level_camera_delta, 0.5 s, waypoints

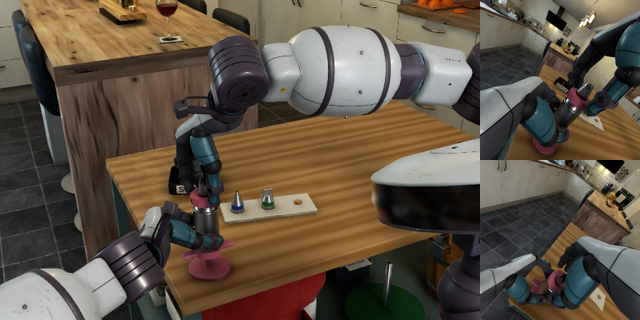R -79 472 855, 4 99 -10, -52 10 85, 60, tips 21 18 153, 30 98 154, 5 98 154. L -82 563 852, 70 47 54, 61 0 -79, 39, tips 21 -26 153, 29 -85 155, 6 -85 154. Camera 647, -1 44 90, 100 3 0

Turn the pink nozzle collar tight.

R501504498510486505499t500500500i500499500m500499500 L500500500500500500485t502468491i500521494m501511497
